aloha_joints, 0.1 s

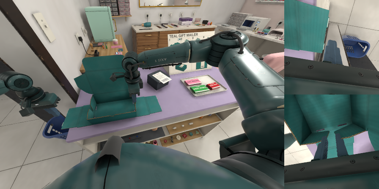R joints 99 24 -105 98 -83 78 -15, 449 -63 78, 1 0 -100, 100 -6 1, 20. L joints 101 60 -113 97 94 -75 32, 470 334 47, 1 -1 -100, 6 100 -1, 0. Torso joints 328. Base. Head -14 46. Camera 107 -20 457, 68 -17 -72, -25 -97 0
[1.760, 1.046, -1.977, 1.688, 1.644, -1.306, 0.552, 0.00, 1.730, 0.420, -1.825, 1.707, -1.456, 1.359, -0.254, 0.19, 0.328, 0.000, 0.000, 0.000, -0.251, 0.798]

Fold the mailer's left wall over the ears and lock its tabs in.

[1.759, 1.043, -1.977, 1.684, 1.645, -1.307, 0.550, 0.00, 1.711, 0.416, -1.834, 1.699, -1.464, 1.347, -0.265, 0.16, 0.328, 0.000, 0.000, 0.000, -0.251, 0.798]
